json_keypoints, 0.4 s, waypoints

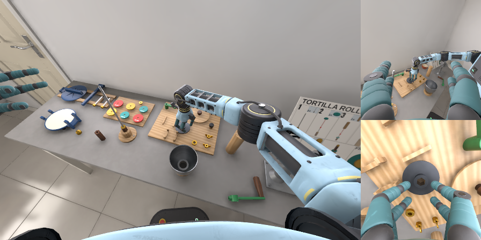R 553 -58 830, -3 -5 -100, 70 -71 1, 38, tips 19 -27 131, 19 27 131, -19 27 131, -19 -27 131. L 412 348 1231, 34 -94 -7, -90 -34 26, 112, tips 19 66 131, 19 -66 131, -19 -66 131, -19 66 131. Base. Camera 128 -3 1441, 61 -4 -79, -7 -100 0
{"right": {"points": [556.7, -52.1, 949.8, 532.3, -37.1, 829.7, 573.3, -78.7, 830.4], "thumb": [18.5, -27.5, 130.9], "index": [18.6, 27.2, 130.8], "middle": [-18.6, 27.5, 131.3], "ring": [-18.6, -27.3, 131.4]}, "left": {"points": [371.5, 460.9, 1239.1, 352.7, 325.6, 1247.7, 471.6, 371.0, 1213.7], "thumb": [18.5, 66.1, 131.0], "index": [18.6, -66.1, 131.0], "middle": [-18.6, -66.1, 131.0], "ring": [-18.6, 66.1, 131.0]}, "base": [0.0, 0.0, 0.000]}

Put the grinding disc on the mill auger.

{"right": {"points": [555.7, -53.2, 932.6, 531.8, -38.3, 812.3, 572.9, -79.9, 813.2], "thumb": [18.5, -26.9, 130.8], "index": [18.6, 27.3, 130.7], "ring": [-18.6, -27.2, 131.3]}, "left": {"points": [371.3, 460.7, 1239.2, 352.5, 325.4, 1247.8, 471.3, 370.8, 1213.8]}, "base": [-0.1, 0.0, 0.000]}
